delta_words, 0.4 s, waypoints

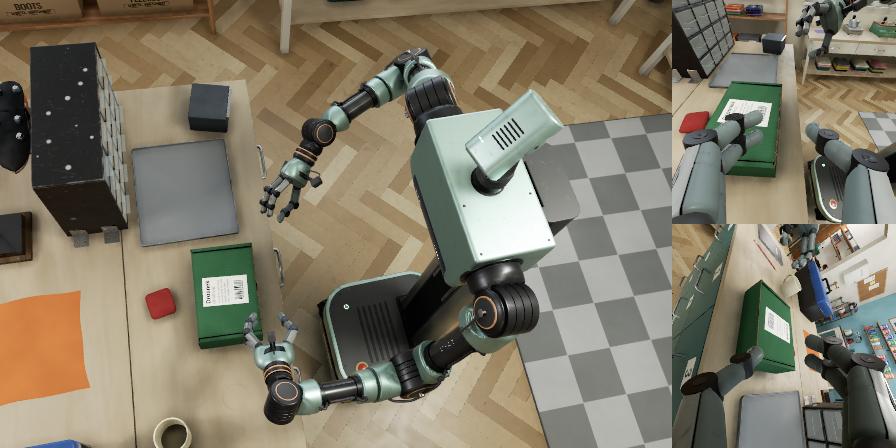R 8 1458 657, -44 36 -82, -54 -84 -8, 44, tips 0 -31 145, 12 30 147, -12 30 146. L 2 1455 379, -16 48 86, 98 0 19, 46, tips 0 32 145, 12 -31 147, -12 -31 147. Base. Camera 1652, 10 91 40, 99 -11 0

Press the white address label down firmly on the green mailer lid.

R right 0 close 1t500500500i500500500m500500500 L right 9 up 7 near 7 cw 1 open 1t500500500i500500500m500500500
